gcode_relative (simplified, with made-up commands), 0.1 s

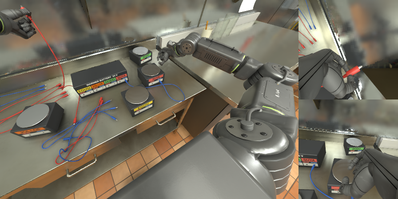R 562 -358 209, 21 50 -84, 94 -34 3, 10, tips 14 24 90, 15 55 91, 5 36 63, -8 34 55, -18 32 50. L 739 84 439, 62 -78 2, -62 -48 62, 2, tips 16 -28 91, 15 -48 91, 5 -37 53, -9 -36 47, -19 -35 43. Base. Head -30 51. Camera 120 -40 553, 54 -32 -78, -51 -86 0

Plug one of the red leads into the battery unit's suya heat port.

T1 G91 G1 X0.0 Y0.0 Z0.0 A0.0 B0.0 C0.0 S9.4
T2 G91 G1 X3.5 Y-5.0 Z-12.9 A0.5 B2.1 C-0.1 S0.0
